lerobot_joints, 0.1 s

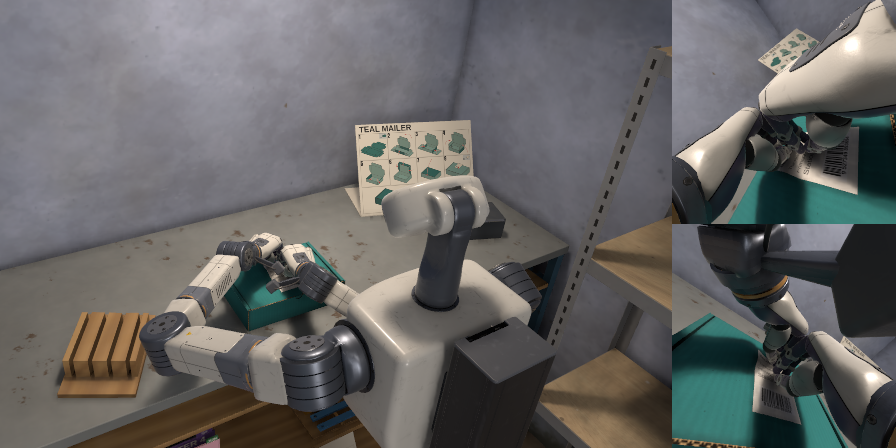R joints 27 2 -43 104 143 77 -129, 618 -34 928, 56 -11 -82, 81 -16 57, 0, tips 15 41 124, 24 50 125, 6 50 125, -10 40 66, -22 39 59. L joints 67 27 -76 80 81 -28 -13, 661 -28 921, 24 -36 -90, -50 75 -43, 0, tips 15 -48 122, 24 -51 126, 5 -48 123, -10 -43 56, -22 -42 51. Torso joints 678. Base. Camera -527 625 1923, 69 -49 -54, -53 -84 8
{"right_j1.pos": 26.9, "right_j2.pos": 2.4, "right_j3.pos": -42.6, "right_j4.pos": 103.5, "right_j5.pos": 143.4, "right_j6.pos": 77.1, "right_j7.pos": -128.8, "right_grip.pos": 0, "right_thumb_x.pos": 15.2, "right_thumb_y.pos": 40.6, "right_thumb_z.pos": 124.2, "right_index_x.pos": 23.6, "right_index_y.pos": 50.5, "right_index_z.pos": 125.4, "right_middle_x.pos": 6.5, "right_middle_y.pos": 50.1, "right_middle_z.pos": 125.2, "right_ring_x.pos": -9.8, "right_ring_y.pos": 40.2, "right_ring_z.pos": 65.7, "right_little_x.pos": -21.5, "right_little_y.pos": 38.9, "right_little_z.pos": 59.4, "left_j1.pos": 66.7, "left_j2.pos": 27.2, "left_j3.pos": -75.6, "left_j4.pos": 80.2, "left_j5.pos": 80.7, "left_j6.pos": -27.8, "left_j7.pos": -13.3, "left_grip.pos": 0, "left_thumb_x.pos": 15.2, "left_thumb_y.pos": -47.6, "left_thumb_z.pos": 121.6, "left_index_x.pos": 23.8, "left_index_y.pos": -50.9, "left_index_z.pos": 125.5, "left_middle_x.pos": 4.6, "left_middle_y.pos": -47.8, "left_middle_z.pos": 123.3, "left_ring_x.pos": -9.9, "left_ring_y.pos": -43.0, "left_ring_z.pos": 55.8, "left_little_x.pos": -21.9, "left_little_y.pos": -42.0, "left_little_z.pos": 50.9, "t1.pos": 677.9, "forward.pos": 0.0, "left.pos": 0.0, "turn_left.pos": 0.0}

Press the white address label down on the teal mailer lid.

{"right_j1.pos": 25.8, "right_j2.pos": 2.8, "right_j3.pos": -43.1, "right_j4.pos": 102.5, "right_j5.pos": 142.5, "right_j6.pos": 75.7, "right_j7.pos": -127.3, "right_grip.pos": 0, "right_thumb_x.pos": 15.2, "right_thumb_y.pos": 44.6, "right_thumb_z.pos": 123.2, "right_index_x.pos": 23.6, "right_index_y.pos": 48.5, "right_index_z.pos": 124.4, "right_middle_x.pos": 6.5, "right_middle_y.pos": 48.1, "right_middle_z.pos": 124.2, "right_ring_x.pos": -9.8, "right_ring_y.pos": 40.2, "right_ring_z.pos": 62.9, "right_little_x.pos": -20.5, "right_little_y.pos": 39.9, "right_little_z.pos": 56.4, "left_j1.pos": 66.2, "left_j2.pos": 26.7, "left_j3.pos": -75.7, "left_j4.pos": 78.6, "left_j5.pos": 82.2, "left_j6.pos": -28.0, "left_j7.pos": -15.1, "left_grip.pos": 0, "left_thumb_x.pos": 17.1, "left_thumb_y.pos": -59.6, "left_thumb_z.pos": 116.3, "left_index_x.pos": 21.1, "left_index_y.pos": -40.8, "left_index_z.pos": 121.3, "left_middle_x.pos": 4.8, "left_middle_y.pos": -41.8, "left_middle_z.pos": 120.2, "left_ring_x.pos": -9.9, "left_ring_y.pos": -43.2, "left_ring_z.pos": 55.4, "left_little_x.pos": -21.5, "left_little_y.pos": -42.0, "left_little_z.pos": 51.0, "t1.pos": 677.4, "forward.pos": 0.1, "left.pos": 0.0, "turn_left.pos": 0.0}
